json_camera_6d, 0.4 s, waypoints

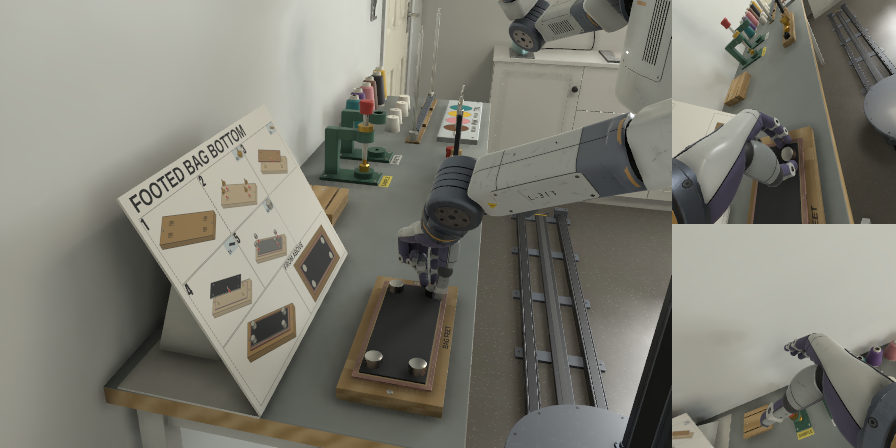R 117 -548 1282, -54 78 -32, -71 -22 67, 96, tips 15 -12 123, 21 106 124, 4 106 125, -13 107 122, -28 104 102. L 148 93 907, -2 90 43, 13 43 -89, 27, tips 15 -25 124, 23 -67 125, 7 -68 125, -10 -40 65, -22 -39 58. Base. Camera 515, 2 -90 -43
{"right": {"position": [0.117, -0.548, 1.282], "rotation": [-0.456, -0.589, -0.668, -0.708, -0.215, 0.673], "gripper": 0.096, "thumb": [0.015, -0.012, 0.123], "index": [0.021, 0.106, 0.124], "middle": [0.004, 0.106, 0.125], "ring": [-0.013, 0.107, 0.122], "little": [-0.028, 0.104, 0.102]}, "left": {"position": [0.148, 0.093, 0.907], "rotation": [0.991, -0.044, 0.128, 0.134, 0.429, -0.893], "gripper": 0.027, "thumb": [0.015, -0.025, 0.124], "index": [0.023, -0.067, 0.125], "middle": [0.007, -0.068, 0.125], "ring": [-0.010, -0.040, 0.065], "little": [-0.022, -0.039, 0.058]}, "base": [0.000, 0.000, 0.000]}

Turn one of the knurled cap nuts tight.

{"right": {"position": [0.117, -0.549, 1.282], "rotation": [-0.455, -0.589, -0.668, -0.709, -0.215, 0.672], "gripper": 0.096, "thumb": [0.015, -0.012, 0.123], "index": [0.021, 0.106, 0.124], "middle": [0.004, 0.106, 0.125], "ring": [-0.013, 0.107, 0.122], "little": [-0.028, 0.104, 0.102]}, "left": {"position": [0.149, 0.094, 0.906], "rotation": [0.991, -0.044, 0.129, 0.135, 0.429, -0.893], "gripper": 0.009, "thumb": [0.015, -0.035, 0.124], "index": [0.023, -0.057, 0.125], "middle": [0.007, -0.057, 0.125], "ring": [-0.010, -0.040, 0.066], "little": [-0.022, -0.039, 0.060]}, "base": [0.000, 0.000, 0.000]}
